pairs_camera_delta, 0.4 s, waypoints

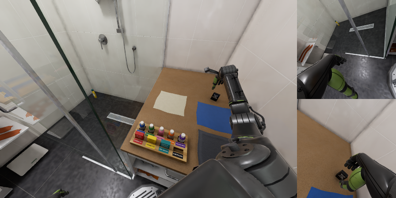R 499 -104 753, 11 63 77, 54 -68 49, 45, tips 15 17 124, 21 77 126, 4 77 126, -13 77 122, -28 79 110. L -404 517 468, 7 84 54, 45 46 -77, 96, tips 15 12 123, 21 -106 124, 4 -106 125, -13 -107 122, -28 -104 102. Base. Head -27 42. Camera 1421, 0 -74 -67

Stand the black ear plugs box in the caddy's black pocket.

R: position x=+75 y=-27 z=+17 rotation rx=+0.7 ry=+6.1 rz=+4.8 grip=-1 thumb thumb_x=+0 thumb_y=+0 thumb_z=+0 index index_x=+0 index_y=-1 index_z=+0 middle middle_x=+0 middle_y=+0 middle_z=+0 little little_x=+0 little_y=+0 little_z=+0 | L: position x=+0 y=+0 z=+0 rotation rx=+0.0 ry=+0.1 rz=-0.1 | head pan=-0.2 tilt=-0.1
